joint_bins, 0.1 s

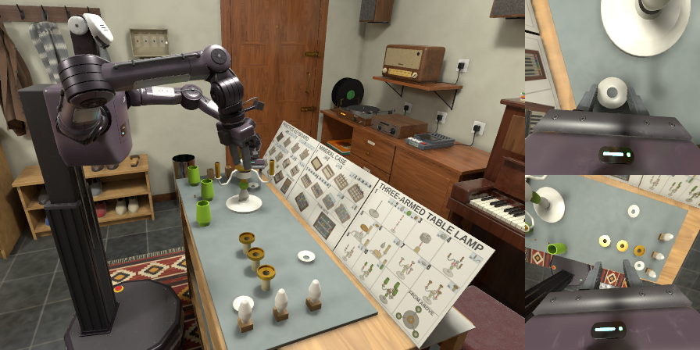R joints 146 53 -136 89 -80 31 87, 530 -361 371, 18 11 -98, 53 -85 0, 39. L joints 87 18 -128 46 -46 40 38, 633 174 41, -3 -32 -95, -100 8 0, 53. Torso joints 758. Base. Camera 450 -1202 714, 15 90 -41, 99 -16 1

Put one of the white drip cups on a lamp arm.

128 128 128 128 128 128 128 89 135 131 130 135 123 127 128 100 128 128 128 128
